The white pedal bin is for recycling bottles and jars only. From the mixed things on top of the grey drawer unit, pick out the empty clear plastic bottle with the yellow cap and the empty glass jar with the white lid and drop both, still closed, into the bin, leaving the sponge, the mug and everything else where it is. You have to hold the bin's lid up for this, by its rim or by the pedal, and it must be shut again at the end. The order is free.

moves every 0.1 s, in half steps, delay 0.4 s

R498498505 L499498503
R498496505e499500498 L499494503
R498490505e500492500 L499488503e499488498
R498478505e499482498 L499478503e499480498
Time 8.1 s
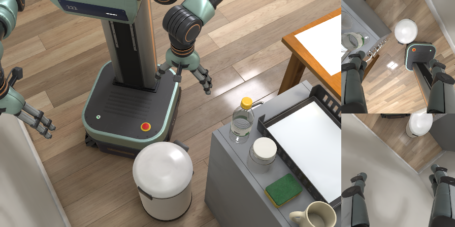C559 R404709368500600500597500475126t500425646i512574647m488574647e391673444 L503733413500600500403500525126t500575645i512426647m488426647e557660470

R498468505e499472498 L499468503e499468498
R498460505e498468496 L499458503e497460499
R498452505e498480490 L499452503e494452502
R498448505e497486488 L499446503e491446504
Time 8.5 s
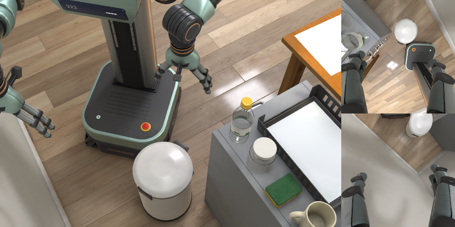C559 R404708368500600500597500475126t500425646i512574647m488574647e391672444 L503732413500600500403500525126t500575645i512426647m488426647e556659470

R497452503e499476492 L499450503e494450502
R497456503e499462498 L499456503e499458498
R500456504e500458500 L500456504e499456498
R500454504e500456500 L500454504e497454499
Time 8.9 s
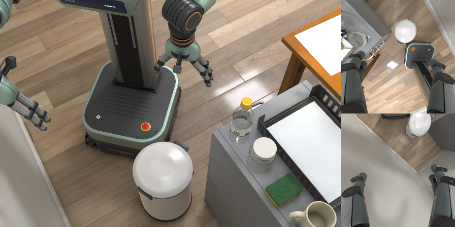C559 R404699368500600500597500475126t500425646i512574647m488574647e391665443 L503723413500600500403500525126t500575645i512426647m488426647e556650471

R498454505e500460500 L499452503e496452500
R498454505e500458500 L499452503e496452500
R498454505e500456500 L499454503e497454499
R498456505e500456500 L497458503e499458498
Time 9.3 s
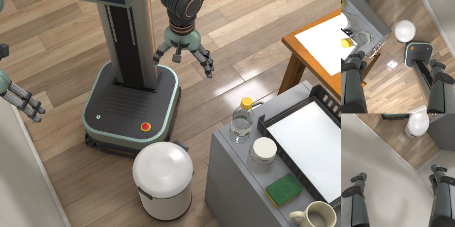C559 R404688368500600500597500475126t500425646i512574647m488574647e391658442 L503711413500600500403500525126t500575645i512426647m488426647e556640471

R500456504e500456500 L499456503e499456498
R498454505e500456500 L499452503e497454499
R498454505e500460500 L499452503e497454499
R498452505e500458500 L499452503e497454499
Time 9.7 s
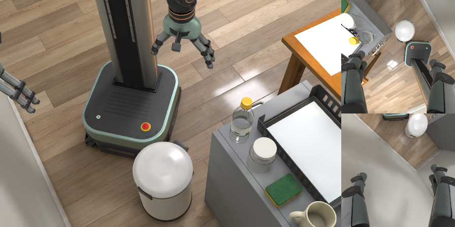C559 R404678368500600500597500475126t500425646i512574647m488574647e391648442 L503701413500600500403500525126t500575645i512426647m488426647e556630471

R498454505e500454500 L499454503e499454498
R498456505e500458500 L500454504e497454499
R498456505e500458500 L500456504e497456499
R498458505e501454502 L499458503e499458498
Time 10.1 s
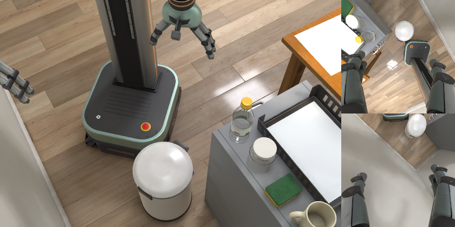C559 R404668368500600500597500475126t500425646i512574647m488574647e391638442 L503691413500600500403500525126t500575645i512426647m488426647e556620471

R498464505e500444506 L499464503e502464495
R498472505e502444510 L499472503e503472492
R498482505e502466506 L500482504e502482495
Re501494502
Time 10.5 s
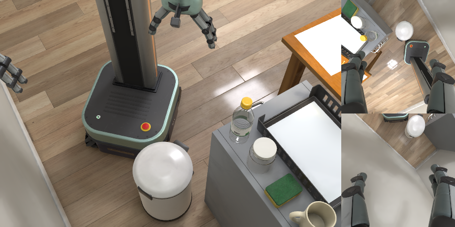C559 R404658368500600500597500475126t500425646i512574647m488574647e391628442 L503682413500600500403500525126t500575645i512426647m488426647e556610471

R498498505 L499496503
hold
hold
hold
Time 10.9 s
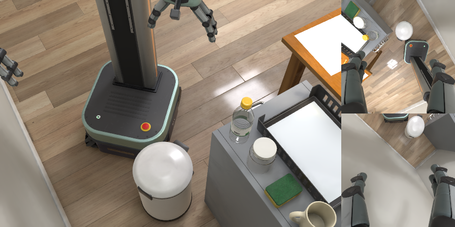C559 R404653368500600500597500475126t500425646i512574647m488574647e391617443 L503677413500600500403500525126t500575645i512426647m488426647e557604470

hold
L500496500
L505496491498496501500
L512494478497492503500
L521494467496488506500
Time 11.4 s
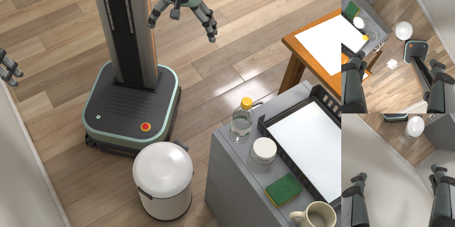C559 R404653368500600500597500475126t500425646i512574647m488574647e391617443 L503677413500600500403500525126t500575645i512426647m488426647e557604470

L528496458496484506500
L537500452496480506500
L548506448499476507500
L556514447501472508500
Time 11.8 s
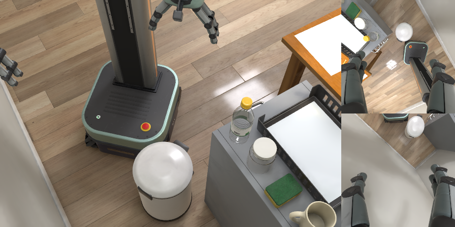C559 R404653368500600500597500475126t500425646i512574647m488574647e391617443 L505676410499600499402499522126t500575645i512426647m488426647e558606469

L565524447501468508500
L573536450505466507500
L576550460509464507500
R497498508 L579564472514460507500
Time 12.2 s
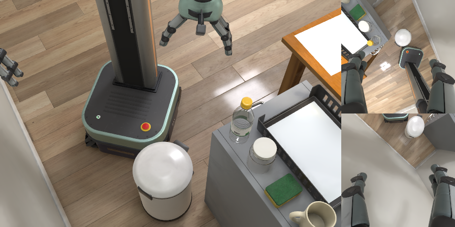C559 R404653368500600500597500475126t500425646i512574647m488574647e391617443 L513677399493600497400493507126t500575645i512426647m488426647e564618465

L576578486516460508500e508598482
Re500502500 L570588497520460507500e501596487
L562592509524462505500e496588491
L552592522525468503500
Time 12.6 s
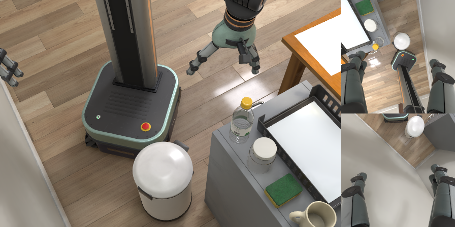C559 R404653368500600500597500475126t500425646i512574647m488574647e391617443 L526683388488599498402488485126t500575645i512426647m488426647e567635461

L538588530525472503500
L529582533525474503500
L521572535522478502500
L513560531518484501500
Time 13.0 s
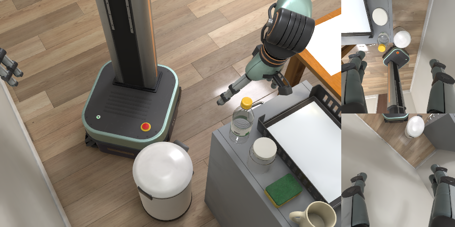C559 R404653368500600500597500475126t500425646i512574647m488574647e391616444 L542702384480598508412486454126t500575645i512426647m488426647e568655458

L508542525513488501500
L503524518509492501500
L500508511
L499500507
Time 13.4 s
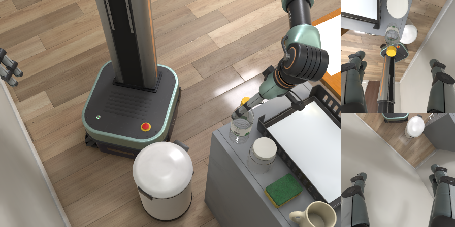C559 R404653368500600500597500475126t500425646i512574647m488574647e391616444 L551723391473593523426495433126t500575645i512426647m488426647e566669457

hold
hold
hold
hold
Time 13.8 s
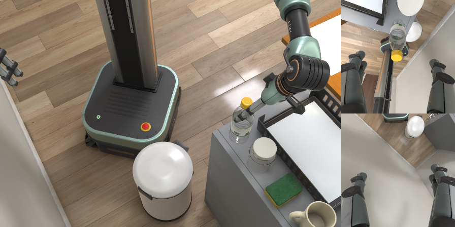C559 R404653368500600500597500475126t500425646i512574647m488574647e391616444 L553730394471591528430500428126t500575645i512426647m488426647e564674457

hold
L497494508
L497492508
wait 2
L495518509t500498500i500502500m500502500
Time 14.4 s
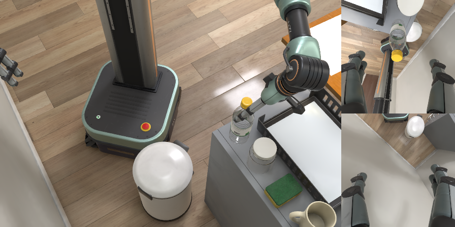C559 R404653368500600500597500475126t500425646i512574647m488574647e391616444 L553730394471591528430500429126t500575645i512426647m488426647e564673458

L492540512t500495500i500505500m500505500
L491556515t500495500i500505500m500505500
L490560513t500496500i500505500m500505500
L489564515t500496500i500504500m500504500
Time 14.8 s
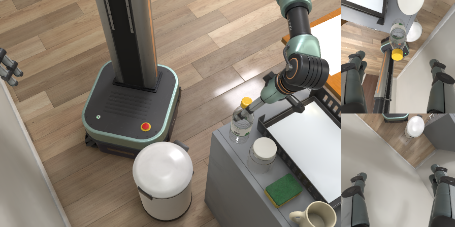C559 R404653368500600500597500475126t500425646i512574647m488574647e391616444 L552730395471591528430500429126t500575645i512426647m488426647e565672458

L489562515i500504500m500504500
L488562514t500497500i500504500m500504500
L488558514500500500500t500497500i500504500m500504500
L491546510t500497500i500504500m500504500
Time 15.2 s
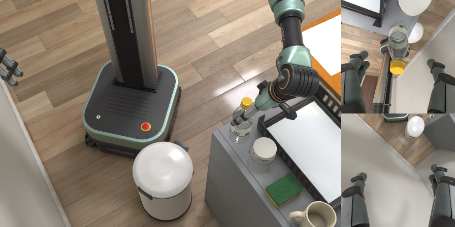C559 R404653368500600500597500475126t500425646i512574647m488574647e391616444 L550743397471591528430500429119t500569646i512433647m488433647e563678459

L493530509t500497500i500504500m500504500
L496512506t500497500i500504500m500504500
Lt500497500i500504500m500504500
Lt500497500i500504500m500504500
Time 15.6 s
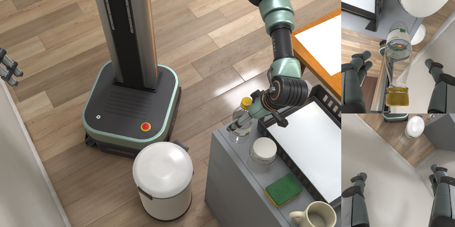C559 R404653368500600500597500475126t500425646i512574647m488574647e391616444 L548757399470591529430500428109t500565646i512438647m488438647e560687461

Lt500497500i500504500m500504500
Lt500497500i500504500m500504500
Lt500497500i500504500m500504500
Lt500496500i500504500m500504500
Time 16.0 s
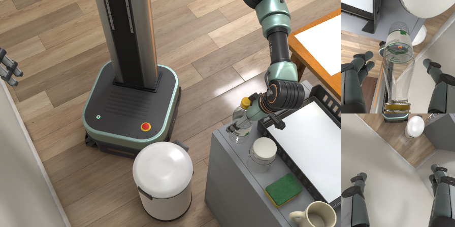C559 R404653368500600500597500475126t500425646i512574647m488574647e391616444 L548760400471591529430500429102t500561646i512442647m488442647e558690461

Lt500496500i500504500m500504500
Lt500496500i500504500m500504500
Lt500496500i500505500m500505500
Li500505500m500505500
Lt500496500i500505500m500505500
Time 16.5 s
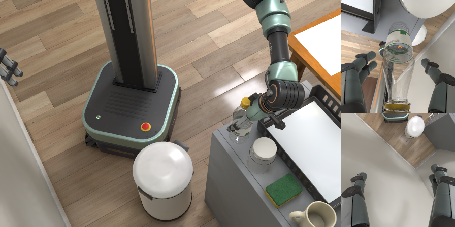C559 R404653368500600500597500475126t500425646i512574647m488574647e391616444 L548760400471591529430500429091t500557646i512448647m488448647e558690461

Lt500496500i500505500m500505500
Lt500496500i500505500m500505500
Lt500496500i500505500m500505500
Lt500496500i500505500m500505500
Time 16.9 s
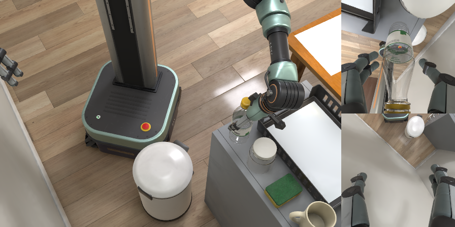C559 R404653368500600500597500475126t500425646i512574647m488574647e391616444 L548760400471591529430500429082t500552646i512453647m488453647e558690461

Lt500496500i500505500m500505500
Lt500497500i500505500m500505500
Lt500496500i500505500m500505500
Lt500496500i500505500m500505500
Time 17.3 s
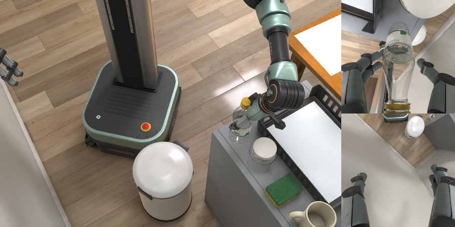C559 R404653368500600500597500475126t500425646i512574647m488574647e391616444 L548760400471591529430500429073t500548646i512458647m488458647e558690461

Lt500495500i500505500m500505500
Lt500500499i500501500m500505500
Lm500505500
Lt500497499i500503499m500501499
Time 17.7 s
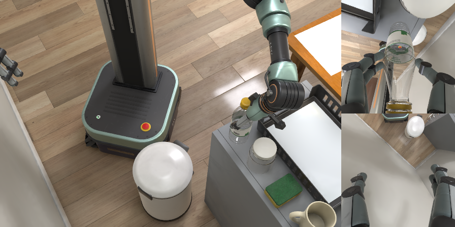C559 R404653368500600500597500475126t500425646i512574647m488574647e391616444 L548760400471591529430500429062t500543646i512464647m488464647e558690461

Lt500492500i500505499m500503499
Lt500488499i500507499m500505499
Lt500490499
Lt500490499i500508499m500507499
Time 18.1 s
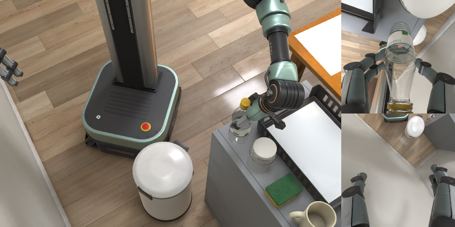C559 R404653368500600500597500475126t500425646i512574647m488574647e391616444 L548760400471591529430500429058t500543645i512466647m488469647e558690461

L499494503
L499476503
L494456507502500499500
L476452525509500505500
L455462547516500513500
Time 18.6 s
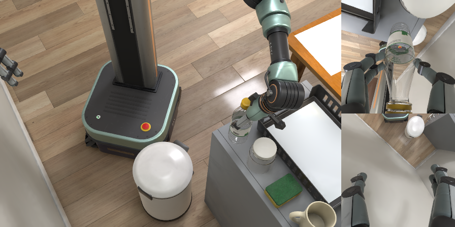C559 R404653368500600500597500475126t500425646i512574647m488574647e391616444 L548760400471591529430500429055t500540645i512467647m488469647e558690461

L438482565521498515500
L433510573521496515500
L437542572517494515500
L447566565511490511500
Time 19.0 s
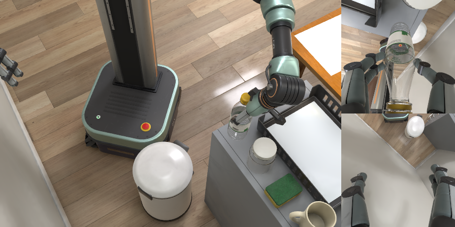C559 R404653368500600500597500475126t500425646i512574647m488574647e391616444 L546753402470590531430501429055t500540645i512467647m488469647e561685462

L457580557505488507500
L463586552500488504500
L464588554499486503500
L463586557498486501500
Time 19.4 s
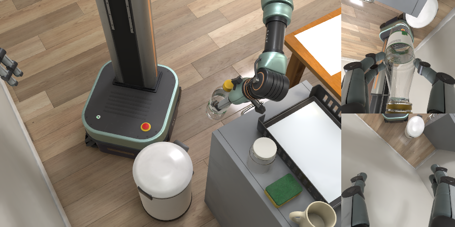C559 R404653368500600500597500475126t500425646i512574647m488574647e391616444 L532755416459581543432504427055t500540645i512467647m488469647e563684468

L461584557496486502500
L463584557497486503500
L464584554499484503500
L466588553496484502500
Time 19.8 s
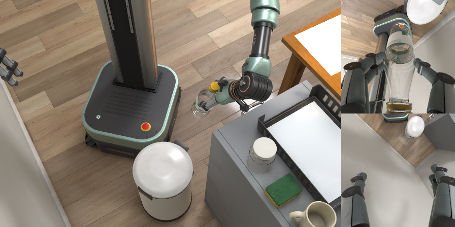C559 R404653368500600500597500475126t500425646i512574647m488574647e391616444 L523774428452578540439503421055t500540645i512467647m488469647e559695477

L471592549496484500500
L473594546497484499500
L476596540497484497500
L479598539496484495500
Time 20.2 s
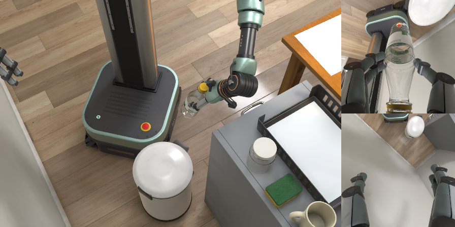C559 R404653368500600500597500475126t500425646i512574647m488574647e391617443 L515793440446577533448501414055t500540645i512467647m488469647e551705487

L483598537495484493500
L483596537497484493500
L481584534499486492500
L482570529499490492500
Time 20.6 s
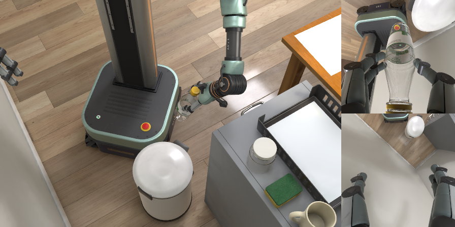C559 R404653368500600500597500475126t500425646i512574647m488574647e391617443 L509815450443578525459499409055t500540645i512467647m488469647e539715494

L488548522499494492500
L491528515498496494500
L495514509
hold
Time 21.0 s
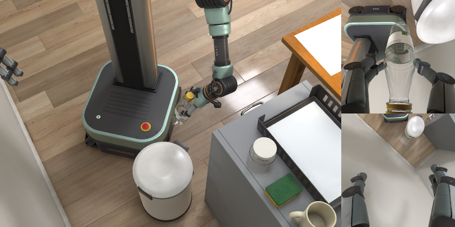C559 R404653368500600500597500475126t500425646i512574647m488574647e391617443 L505836457443581517470499405055t500540645i512467647m488469647e527723491

hold
hold
hold
hold
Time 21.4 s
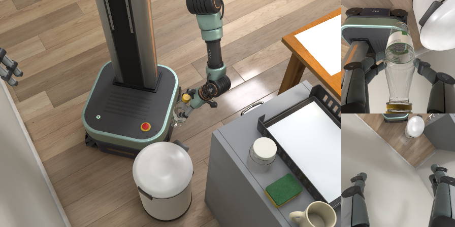C559 R404653368500600500597500475126t500425646i512574647m488574647e391617443 L503843460446583514473499404055t500540645i512467647m488469647e521725488

L502498499
hold
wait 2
R498500505e500508500 L498500501
R498508505e499512498 L498508501e501510502
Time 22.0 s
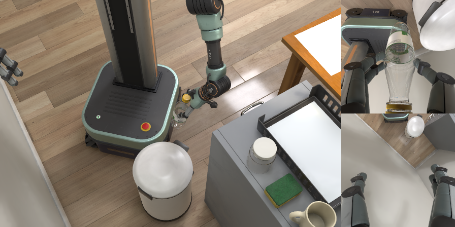C559 R404653368500600500597500475126t500425646i512574647m488574647e391617443 L503844460446583514473499404055t500540645i512467647m488469647e521725488

R498518505e500520500 L499516503e500520500
R498526505e499530498 L500526500e500528500
R498534505e500538500 L500534500e500538500
R498544505e501536502 L500542500e498544494
R498550505e500540500 L499550503e490544482
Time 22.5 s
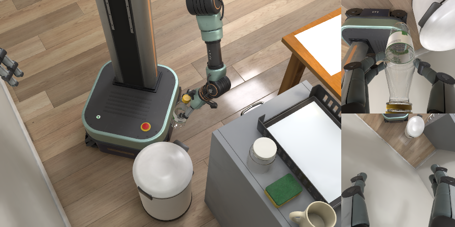C559 R404654368500600500597500475126t500425646i512574647m488574647e391618443 L503845460446583514473499404055t500540645i512467647m488469647e521726488

R498546505e499546498 L498548501e492544486
R498544505e499548498 L500542500e498544494
R498544505e499548498 L501544502e498544496
R498542505e499548498 L501542502e499544498
